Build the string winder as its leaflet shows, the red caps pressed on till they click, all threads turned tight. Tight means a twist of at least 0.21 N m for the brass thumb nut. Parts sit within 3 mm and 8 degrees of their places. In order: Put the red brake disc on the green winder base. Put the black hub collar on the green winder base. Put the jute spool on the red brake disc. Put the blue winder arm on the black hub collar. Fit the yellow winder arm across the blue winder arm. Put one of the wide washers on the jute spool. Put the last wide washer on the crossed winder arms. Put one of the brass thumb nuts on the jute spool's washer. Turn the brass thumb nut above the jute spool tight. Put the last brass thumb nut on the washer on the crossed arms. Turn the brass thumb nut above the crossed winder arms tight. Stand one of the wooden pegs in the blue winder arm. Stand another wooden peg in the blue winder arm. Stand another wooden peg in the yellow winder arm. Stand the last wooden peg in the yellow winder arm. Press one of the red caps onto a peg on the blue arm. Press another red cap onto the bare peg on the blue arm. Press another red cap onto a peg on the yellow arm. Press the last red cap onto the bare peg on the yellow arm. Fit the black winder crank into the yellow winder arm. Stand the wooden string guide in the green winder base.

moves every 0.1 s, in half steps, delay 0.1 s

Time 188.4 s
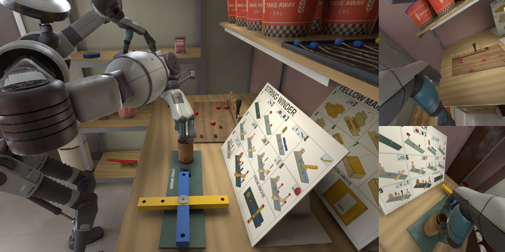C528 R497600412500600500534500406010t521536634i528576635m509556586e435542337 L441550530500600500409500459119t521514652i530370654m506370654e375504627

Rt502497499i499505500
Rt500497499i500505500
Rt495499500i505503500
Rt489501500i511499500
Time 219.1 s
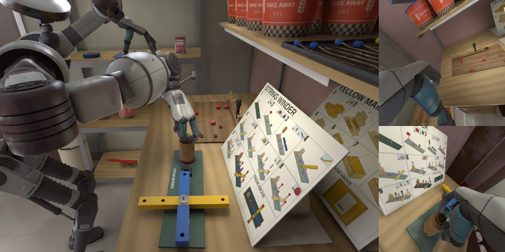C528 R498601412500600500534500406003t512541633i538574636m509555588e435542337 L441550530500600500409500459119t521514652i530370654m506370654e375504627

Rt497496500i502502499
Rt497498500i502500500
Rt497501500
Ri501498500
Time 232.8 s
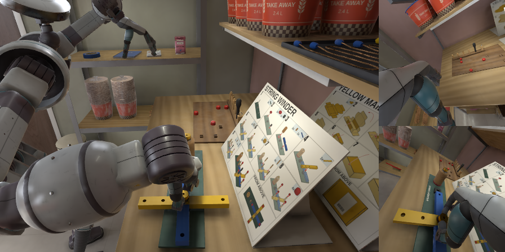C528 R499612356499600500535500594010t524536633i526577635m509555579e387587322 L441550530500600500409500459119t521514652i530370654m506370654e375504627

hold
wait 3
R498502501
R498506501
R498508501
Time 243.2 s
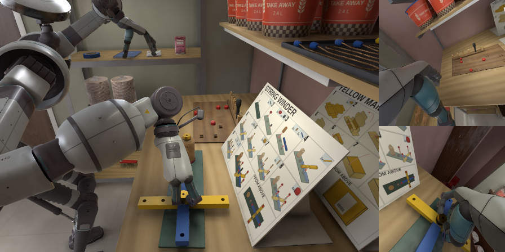C528 R497612355500600500517500401001t511542633i540572635m509555587e396574320 L441550530500600500409500459119t521514652i530370654m506370654e375504627

Rt506504499i495495498
Rt507503498i495496497
Rt508503498i494496497
Rt509503498i494496497
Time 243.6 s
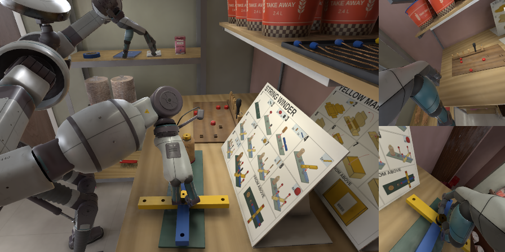C528 R497612355500600500517500401004t514539634i536574636m509555587e396574320 L441550530500600500409500459119t521514652i530370654m506370654e375504627

Rt510504498i494496497
Rt509505497i494495497
Rt509506497i495495497
hold
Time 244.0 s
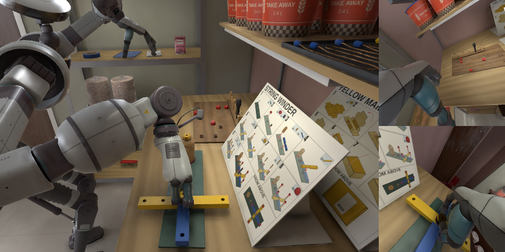C528 R497612355501600500517500401009t522536634i528577636m509555587e396574320 L441550530500600500409500459119t521514652i530370654m506370654e375504627

Rt503499500i498502500
Rt502497500i500504500
Rt500497500i501504500
Rt495499499i505502499
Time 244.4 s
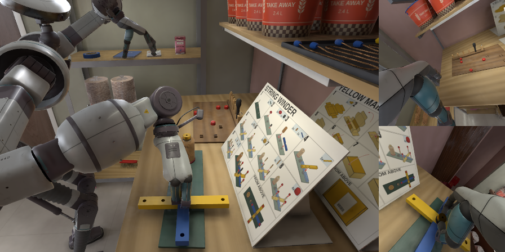C528 R497612355501600500517500401013t525534634i527580636m509555587e396574320 L441550530500600500409500459119t521514652i530370654m506370654e375504627

Rt489501500i510499500
Rt486504500i513495500
Rt488505500i510494500
Rt495506499i504493499
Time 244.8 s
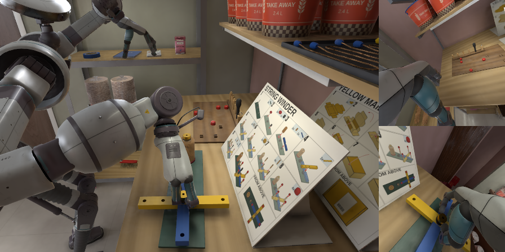C528 R497612355500600500517500401009t511536634i540577636m509555587e396574320 L441550530500600500409500459119t521514652i530370654m506370654e375504627

Rt502508499i498492499
Rt506509498i495491498
Rt506506499
Rt506504499i496495498
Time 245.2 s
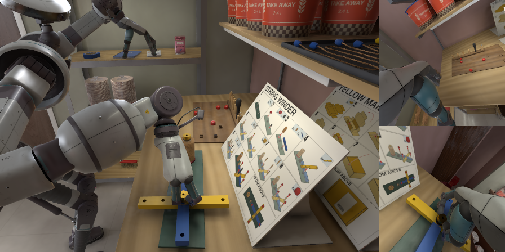C528 R497612355500600500517500401001t511542633i539572636m509555587e396574320 L441550530500600500409500459119t521514652i530370654m506370654e375504627

Rt507503498i495496497
Rt508503498i494496497
Rt509503498i494496497
Rt509504498i493496497
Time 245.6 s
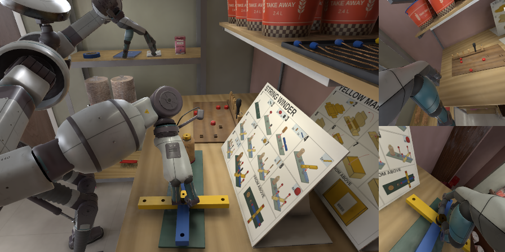C528 R497612355500600500517500401005t515539634i535574636m509555587e396574320 L441550530500600500409500459119t521514652i530370654m506370654e375504627

Rt510505498i494496497
Ri494495497
Rt508506497
Rt504499499i498500499
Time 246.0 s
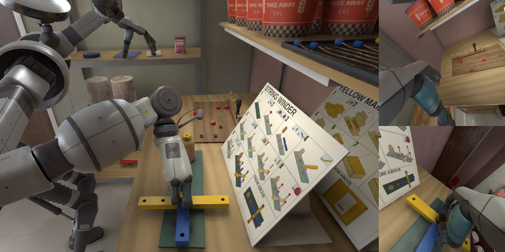C528 R497612355501600500517500401009t522536634i527577636m509555587e396574320 L441550530500600500409500459119t521514652i530370654m506370654e375504627

Rt503498499i500503499
Rt501498499i500505499
Rt498499500i503503500
Rt491500500i508500500
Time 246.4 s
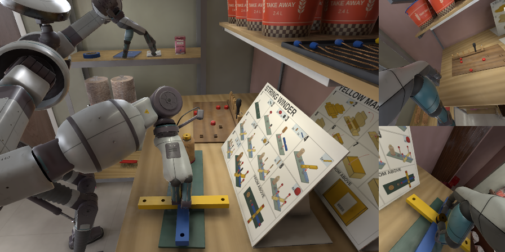C528 R497612355501600500517500401014t524534633i527581635m509555587e396574320 L441550530500600500409500459119t521514652i530370654m506370654e375504627

Rt486502500i512496500
Rt486504500i512494500
Rt492505500i506494500
Rt500507499i501493499
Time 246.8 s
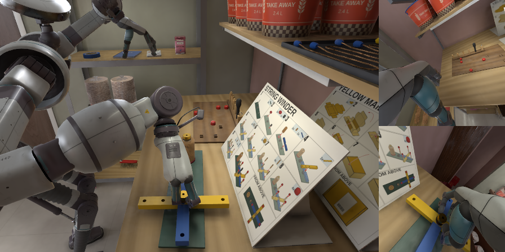C528 R497612355500600500517500401008t509537634i541576636m509555587e396574320 L441550530500600500409500459119t521514652i530370654m506370654e375504627

Rt505509499i496491498
Rt506509498i495492497
Rt506505499
Rt506504499i495495498
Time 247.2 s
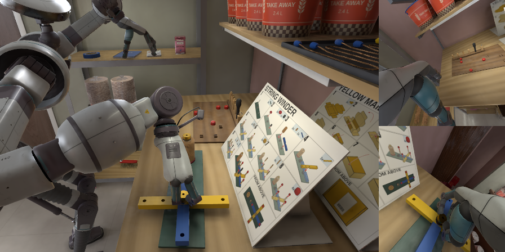C528 R497612355500600500517500401001t511542633i539572635m509555587e396574320 L441550530500600500409500459119t521514652i530370654m506370654e375504627

Rt507503498i494496497
Rt508503498i494496497
Rt509503498i494496497
Rt510504498i494496497
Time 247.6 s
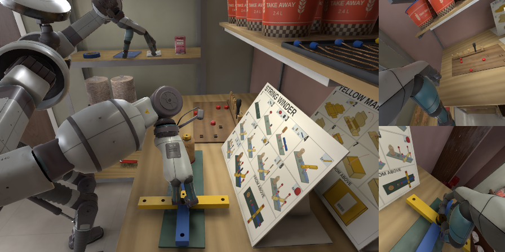C528 R497612355500600500517500401006t516538634i534575636m509555587e396574320 L441550530500600500409500459119t521514652i530370654m506370654e375504627

Rt510505497i494495497
Rt509506497
Ri498494497
Rt503499500i499502500
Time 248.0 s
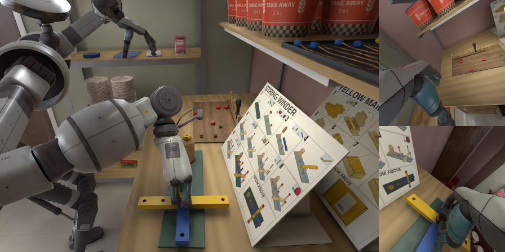C528 R497612355501600500517500401009t524536634i527577636m509555587e396574320 L441550530500600500409500459119t521514652i530370654m506370654e375504627

Rt501497500i499505500
Rt499497500i501504500
Rt494499499i506502499
Rt488501500i511498500
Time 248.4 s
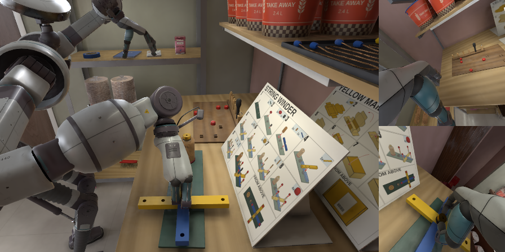C528 R497612355501600500517500401014t523533634i528581636m509555587e396574320 L441550530500600500409500459119t521514652i530370654m506370654e375504627

Rt486504500i514494500
Rt489505500i509494500
Rt497507499i503493499
Rt503508499i497492498
